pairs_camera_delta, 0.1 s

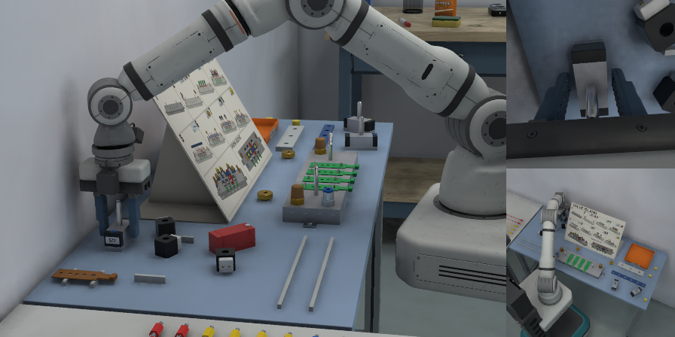R -229 103 1446, 2 95 31, 98 4 -20, 44. Camera 566, -2 -95 -31

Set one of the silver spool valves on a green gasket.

position x=+1 y=+2 z=+0 grip=-40
